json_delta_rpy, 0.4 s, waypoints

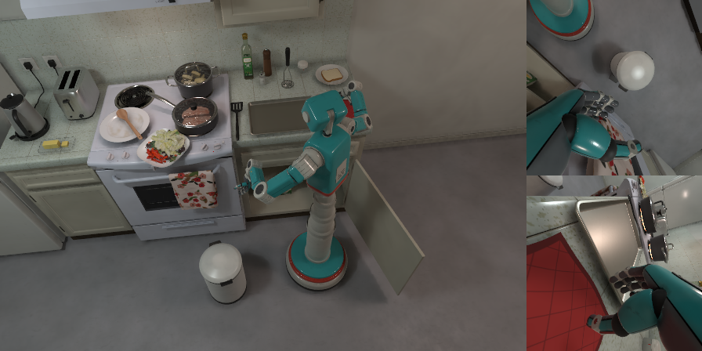R 245 -422 977, 22 -14 -96, 71 70 6, 43, tips 10 4 82, 14 57 83, 3 58 83, -8 58 80, -19 59 72. L 346 268 850, 42 84 -34, 23 27 94, 44, tips 10 -4 82, 14 -58 82, 3 -58 83, -8 -58 80, -18 -60 72. Camera -499 966 2346, 42 -45 -79, -77 -64 -5

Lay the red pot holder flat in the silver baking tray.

{"right": {"position": {"x": 19.4, "y": 2.2, "z": -33.9}, "rotation": {"roll": 0.0, "pitch": 0.1, "yaw": 0.0}, "grip": 0.71, "thumb": {"thumb_x": 0.1, "thumb_y": -0.2, "thumb_z": -0.1}, "index": {"index_x": 0.0, "index_y": 0.5, "index_z": 0.0}, "middle": {"middle_x": 0.0, "middle_y": 0.5, "middle_z": -0.2}, "ring": {"ring_x": 0.0, "ring_y": 0.2, "ring_z": 0.0}, "little": {"little_x": 0.0, "little_y": -0.1, "little_z": 0.0}}, "left": {"position": {"x": -0.5, "y": 0.5, "z": 0.0}, "rotation": {"roll": -0.1, "pitch": 0.0, "yaw": 0.0}, "grip": 0.69, "thumb": {"thumb_x": 0.1, "thumb_y": 0.2, "thumb_z": 0.0}, "middle": {"middle_x": 0.0, "middle_y": 0.3, "middle_z": 0.0}, "ring": {"ring_x": -0.1, "ring_y": -0.7, "ring_z": 0.0}, "little": {"little_x": 0.0, "little_y": 0.4, "little_z": 0.6}}}
